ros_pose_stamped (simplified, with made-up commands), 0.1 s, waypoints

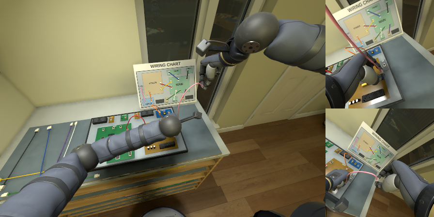R 500 -207 357, 0 0 -100, 100 9 0, 1, tips 15 36 124, 16 60 126, 7 45 66, -10 42 59, -22 40 54. L 485 -121 113, 5 -30 -95, -99 -13 -1, 2, tips 15 -34 124, 16 -57 125, 7 -45 63, -10 -42 56, -22 -42 51. Base. Camera 131 -9 625, 70 -8 -71, -11 -99 0
right_pose: {position: {x: 0.4996, y: -0.2067, z: 0.3568}, orientation: {x: 0.673, y: 0.739, z: 0.000, w: 0.002}}
right_gripper: {position: 0.0012}
right_thumb: {thumb_x: 0.0147, thumb_y: 0.0361, thumb_z: 0.1245}
right_index: {index_x: 0.0156, index_y: 0.0600, index_z: 0.1256}
right_middle: {middle_x: 0.0068, middle_y: 0.0445, middle_z: 0.0660}
right_ring: {ring_x: -0.0099, ring_y: 0.0421, ring_z: 0.0590}
right_little: {little_x: -0.0216, little_y: 0.0405, little_z: 0.0538}
left_pose: {position: {x: 0.4855, y: -0.1210, z: 0.1131}, orientation: {x: 0.743, y: -0.651, z: 0.120, w: 0.097}}
left_gripper: {position: 0.0021}
left_thumb: {thumb_x: 0.0153, thumb_y: -0.0341, thumb_z: 0.1240}
left_index: {index_x: 0.0159, index_y: -0.0573, index_z: 0.1250}
left_middle: {middle_x: 0.0066, middle_y: -0.0450, middle_z: 0.0629}
left_ring: {ring_x: -0.0098, ring_y: -0.0424, ring_z: 0.0559}
left_little: {little_x: -0.0219, little_y: -0.0417, little_z: 0.0506}
base: {forward: 0.0000, left: 0.0000, turn_left: 0.000}

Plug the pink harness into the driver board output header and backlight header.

right_pose: {position: {x: 0.4998, y: -0.2077, z: 0.3572}, orientation: {x: 0.673, y: 0.739, z: 0.000, w: 0.002}}
right_gripper: {position: 0.0002}
right_thumb: {thumb_x: 0.0152, thumb_y: 0.0421, thumb_z: 0.1227}
right_index: {index_x: 0.0165, index_y: 0.0538, index_z: 0.1238}
right_middle: {middle_x: 0.0067, middle_y: 0.0447, middle_z: 0.0650}
right_ring: {ring_x: -0.0099, ring_y: 0.0421, ring_z: 0.0581}
right_little: {little_x: -0.0213, little_y: 0.0405, little_z: 0.0541}
left_pose: {position: {x: 0.4854, y: -0.1210, z: 0.1130}, orientation: {x: 0.745, y: -0.649, z: 0.122, w: 0.096}}
left_gripper: {position: 0.0001}
left_thumb: {thumb_x: 0.0167, thumb_y: -0.0433, thumb_z: 0.1214}
left_index: {index_x: 0.0178, index_y: -0.0484, index_z: 0.1220}
left_middle: {middle_x: 0.0065, middle_y: -0.0451, middle_z: 0.0628}
left_ring: {ring_x: -0.0101, ring_y: -0.0436, ring_z: 0.0552}
left_little: {little_x: -0.0215, little_y: -0.0418, little_z: 0.0505}
base: {forward: 0.0000, left: 0.0000, turn_left: -0.010}
